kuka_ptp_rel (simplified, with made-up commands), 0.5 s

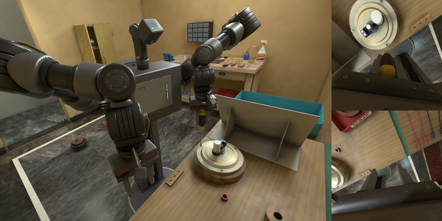R joints 135 33 -126 111 -69 31 -18, 490 -271 247, 1 0 -100, 0 -100 0, 56. L joints 133 17 -107 136 -58 26 -4, 348 114 225, 0 1 -100, -57 -82 0, 29. Torso joints 690. Base. Camera 783 -356 634, -74 47 -48, 57 82 -7

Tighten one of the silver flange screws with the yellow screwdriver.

L: PTP_REL {A1 -0.97, A2 0.45, A3 0.81, A4 -0.54, A5 -1.22, A6 0.24, A7 -62.03}
L: GRIP(0.0)
